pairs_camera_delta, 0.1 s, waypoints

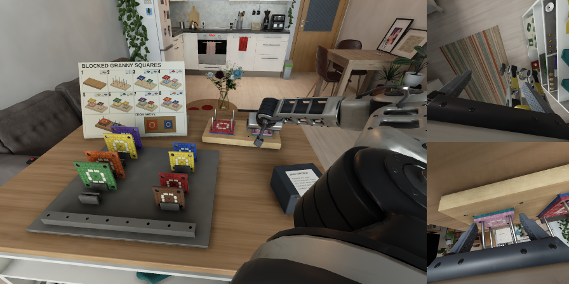R 190 -51 786, 12 20 97, -99 -9 14, 90. L -397 286 -53, 0 83 56, 60 -45 66, 110. Base. Head -53 34. Camera 448, 0 -83 -56

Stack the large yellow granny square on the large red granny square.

R: position x=+0 y=-33 z=-22 rotation rx=+0.5 ry=+0.0 rz=+0.0 | L: position x=+1 y=+1 z=+0 | base forward=+0 left=+0 turn_left=+0.0 | head pan=+0.1 tilt=+0.0
